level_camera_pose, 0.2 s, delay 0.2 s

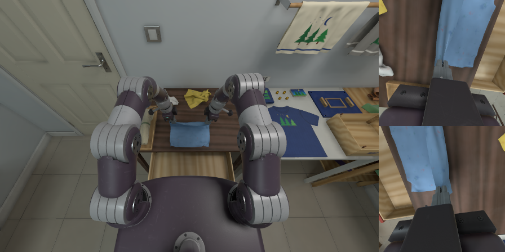R 109 748 507, -21 98 0, 2 0 100, 2. L -95 747 512, 21 98 1, 0 1 -100, 2. Base. Head 0 57. Camera 1630, 0 84 54, 100 0 0
R527687377479598500502500600002 L476687378521598501500501400002 B500500500 E500500

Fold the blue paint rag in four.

R526693367479598500502500600000 L475693368520598501499501400000
